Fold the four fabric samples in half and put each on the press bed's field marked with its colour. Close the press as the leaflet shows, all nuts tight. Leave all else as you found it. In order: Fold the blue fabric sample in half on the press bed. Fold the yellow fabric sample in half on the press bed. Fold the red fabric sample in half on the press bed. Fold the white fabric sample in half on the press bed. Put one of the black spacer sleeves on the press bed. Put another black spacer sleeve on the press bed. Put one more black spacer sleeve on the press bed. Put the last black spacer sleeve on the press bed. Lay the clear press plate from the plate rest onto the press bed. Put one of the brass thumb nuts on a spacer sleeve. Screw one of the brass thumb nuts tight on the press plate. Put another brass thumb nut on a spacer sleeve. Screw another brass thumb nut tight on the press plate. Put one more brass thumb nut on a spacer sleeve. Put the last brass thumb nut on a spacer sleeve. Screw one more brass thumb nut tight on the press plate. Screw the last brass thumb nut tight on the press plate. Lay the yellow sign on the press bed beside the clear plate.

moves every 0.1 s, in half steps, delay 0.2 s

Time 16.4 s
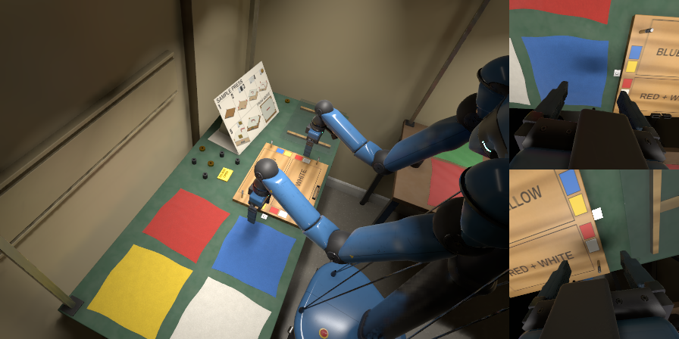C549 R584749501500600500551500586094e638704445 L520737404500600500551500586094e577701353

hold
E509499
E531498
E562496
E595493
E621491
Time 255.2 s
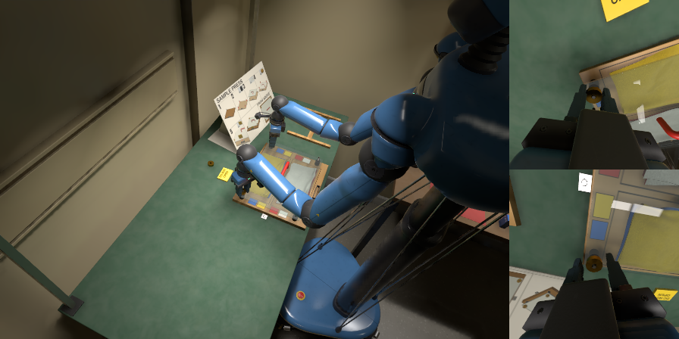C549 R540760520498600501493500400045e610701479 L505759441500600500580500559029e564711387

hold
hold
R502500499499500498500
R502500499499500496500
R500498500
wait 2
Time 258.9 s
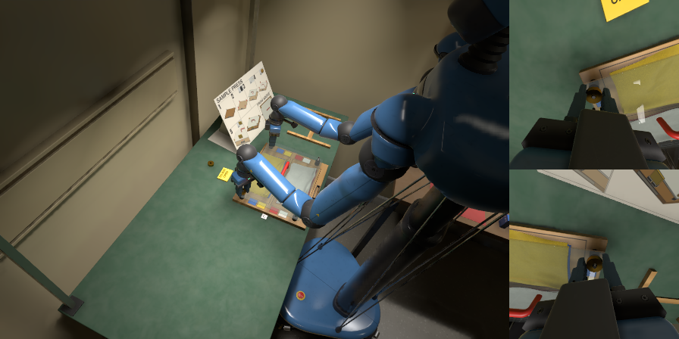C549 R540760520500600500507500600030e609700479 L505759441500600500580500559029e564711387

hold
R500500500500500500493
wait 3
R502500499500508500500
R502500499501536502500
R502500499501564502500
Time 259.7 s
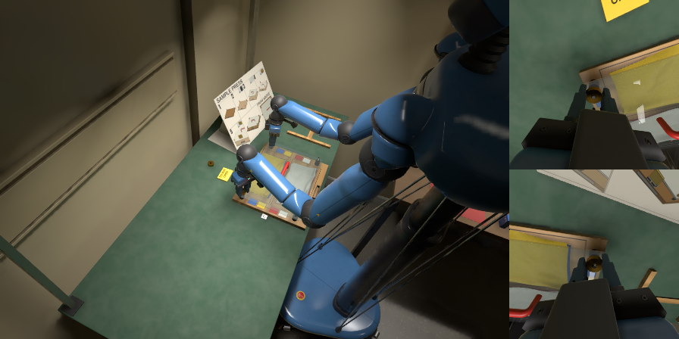C549 R540760520500600500513500599029e608700479 L505759441500600500580500559029e564711387

R502500499500576500500
R500498500500578500500
R500498500500578500500
R500498500500578500500
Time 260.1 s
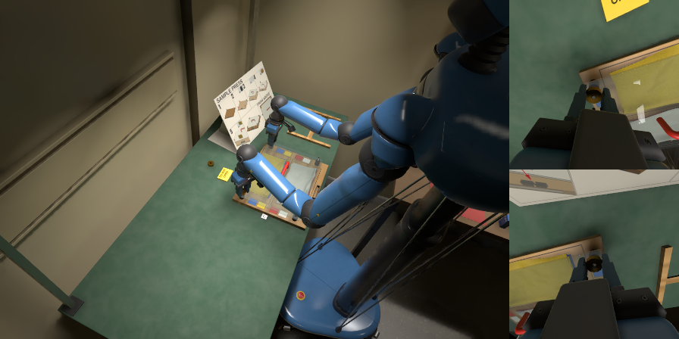C549 R540760520500600500559500581029e609700479 L505759441500600500580500559029e564711387

R500498500500578500500
R500498500500578500500
R500498500500576500500
R500498500500576500500
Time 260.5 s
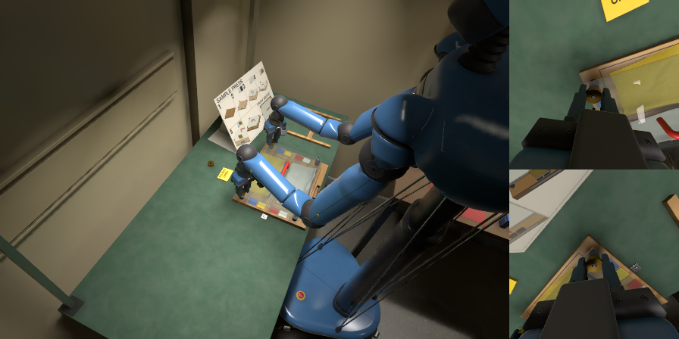C549 R540760520500600500594500533029e609700479 L505759441499600500580500559029e564711387

R502498499500578500500
R502498499500578500500
R502498499500578500500
R502498499500578500500
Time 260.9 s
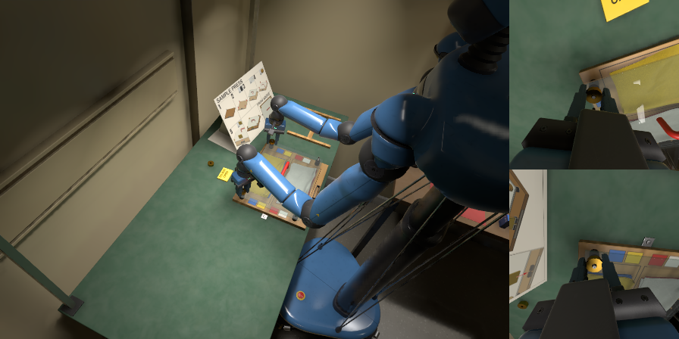C549 R540760520500600500597500475029e609700479 L505759441500600500580500559029e564711387

R502498499500578500500
R502498499500578500500
R502498499500576500500
R502498499500576500500
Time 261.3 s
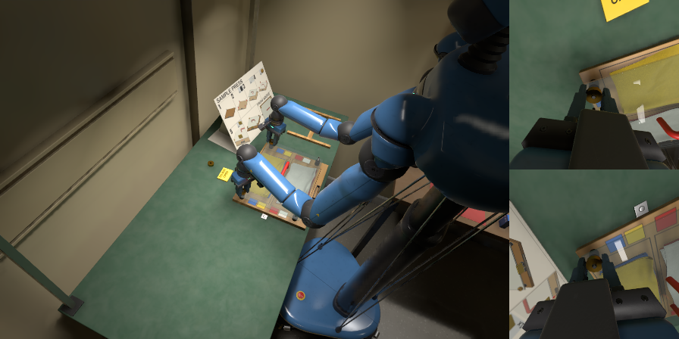C549 R540760520500600500560500420029e609700479 L505759441500600500580500559029e564711387

R502498499500578500500
R502498499500578500500
R502498499500570500500
R502498499500542500500
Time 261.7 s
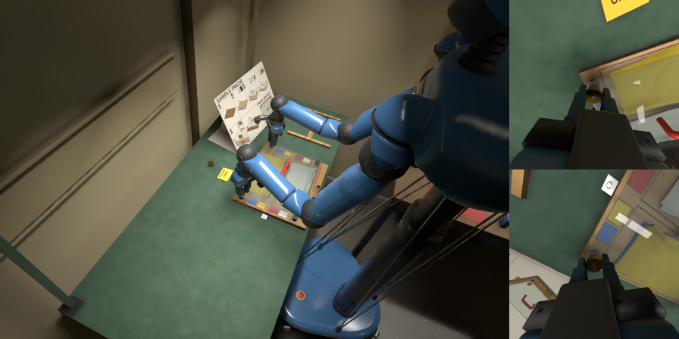C549 R540760520500600500512500401029e609700479 L505759441500600500580500559029e564711387

hold
hold
R502498499500500500516
hold
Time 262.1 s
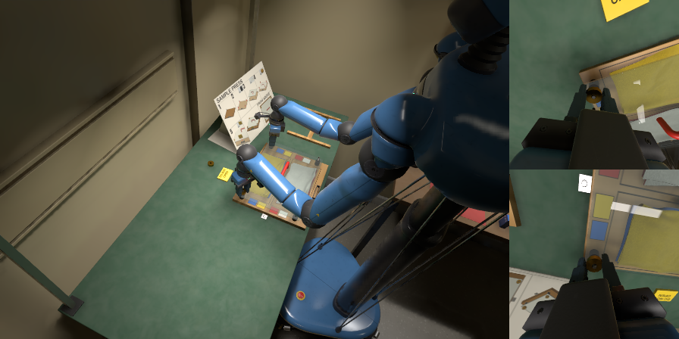C549 R540760520500600500493500400029e609700479 L505759441500600500580500559029e564711387

hold
hold
hold
hold
R500500500500490500500
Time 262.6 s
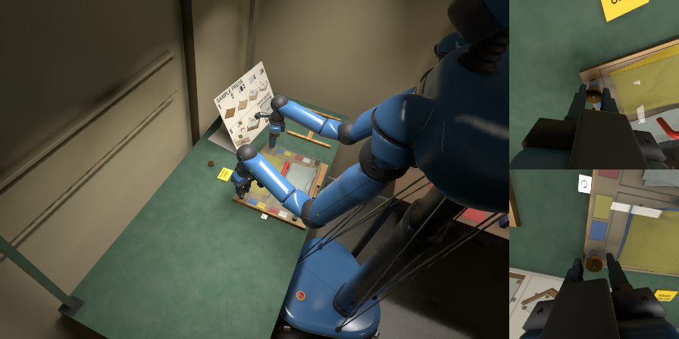C549 R540760520500600500493500400045e609700479 L505759441500600500580500559029e564711387

R500500500500450500500
R500498500500412500500
R502498499500396500500
R502498499500394500500
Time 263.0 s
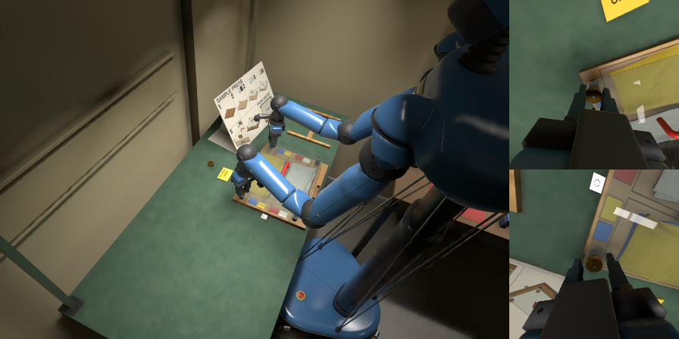C549 R540760520500600500529500404045e609700479 L505759441500600500580500559029e564711387

R502500499500394500500
R500498500500394500500
R501498502500394500500
R503498500500394500500
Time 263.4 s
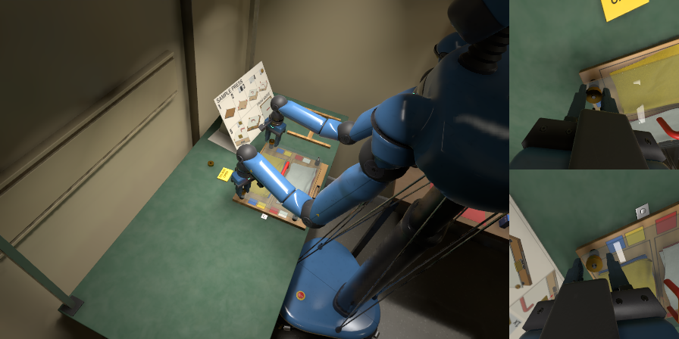C549 R540760520500600500589500455045e609700479 L505759441500600500580500559029e564711387

R502500499500394500500
R502500499500394500500
R500498500500394500500
R500498500500394500500
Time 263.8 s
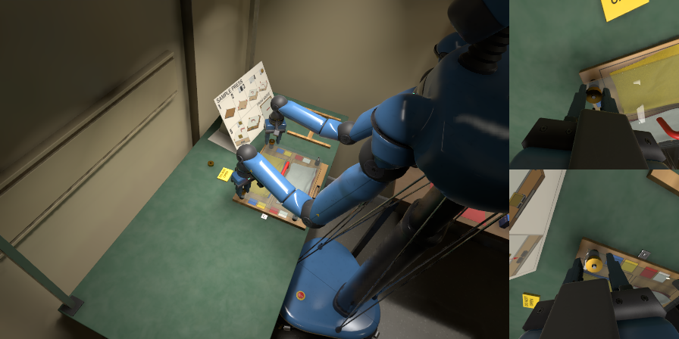C549 R540760520500600500594500534045e609700479 L505759441500600500580500559029e564711387

R500498500500394500500
R502500499500394500500
R502500499500396500500
R502498499500428500500
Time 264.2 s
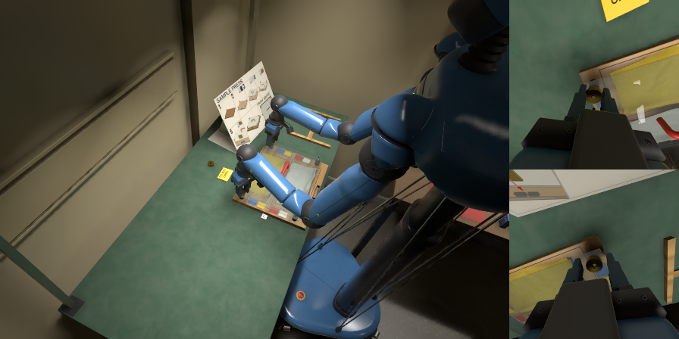C549 R540760520500600500539500592045e609700479 L505759441500600500580500559029e564711387

R500498500500470500500
hold
hold
hold
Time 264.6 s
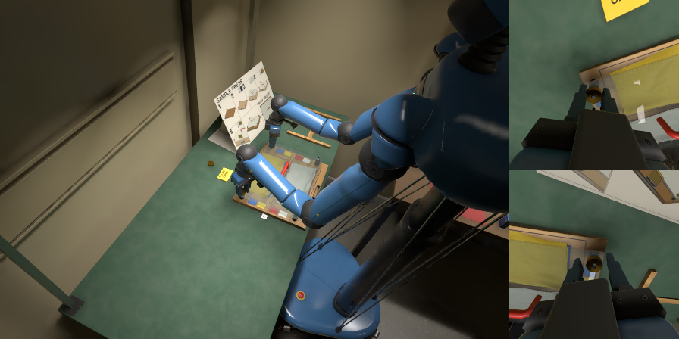C549 R540760520500600500507500600045e609700479 L505759441500600500580500559029e564711387

R502498499500500500493
hold
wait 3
R502500499500500500493
hold
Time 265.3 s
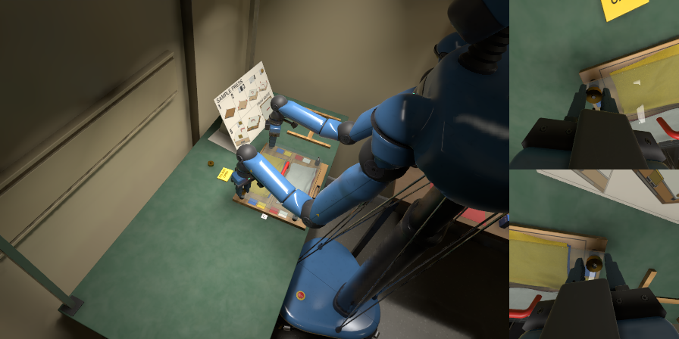C549 R540760520500600500507500600038e609700479 L505759441500600500580500559029e564711387

R500498500500500500493
R500498500
hold
hold
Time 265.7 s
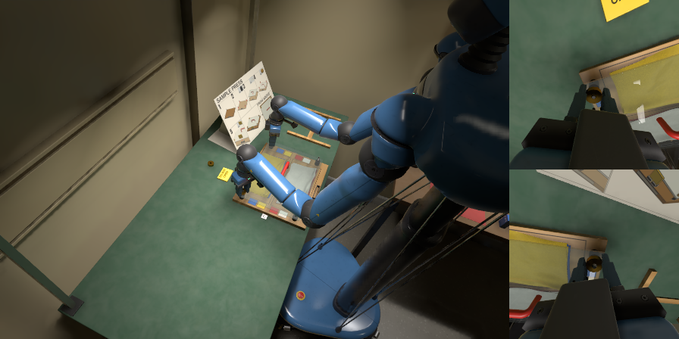C549 R540760520500600500507500600029e609700479 L505759441499600500580500559029e564711387

R500498500500500500493
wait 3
R500498500500510500500
R502498499500540500500
R502498499500566500500
R502498499500576500500
R500498497500578500500
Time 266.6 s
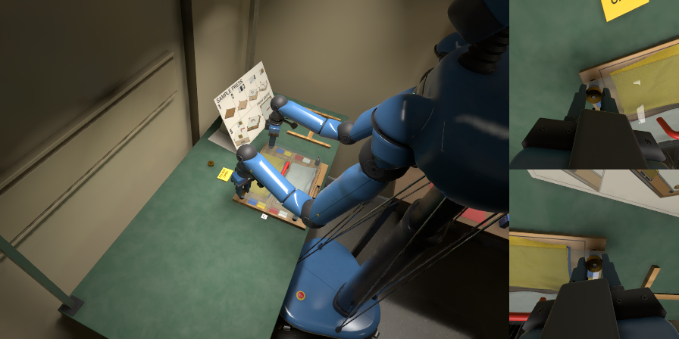C549 R540760520500600500527500596029e609700479 L505759441500600500580500559029e564711387

R500498497500578500500
R502498499500576500500
R502498499500578500500
R500498500500580500500
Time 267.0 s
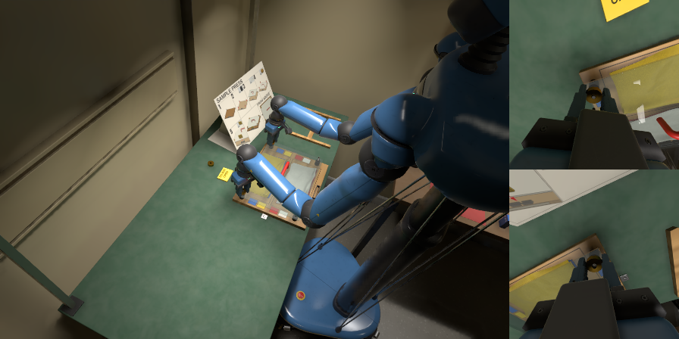C549 R540760520500600500581500559030e609700479 L505759441500600500580500559029e564711387

R500498500502578499500
R500498500502578499500
R500500497500578500492
R502498499500480500500
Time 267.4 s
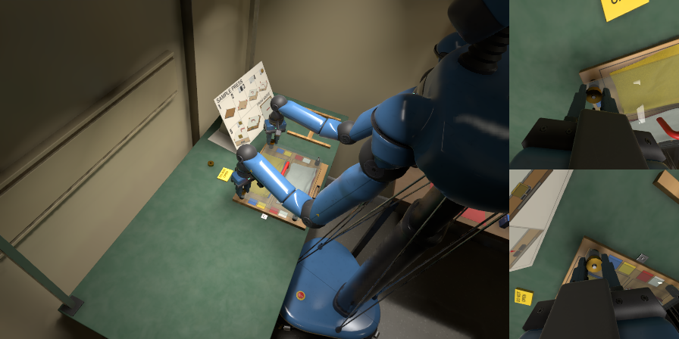C549 R540760520501600500599499510028e608700479 L505759441500600500580500559029e564711387

hold
hold
hold
hold
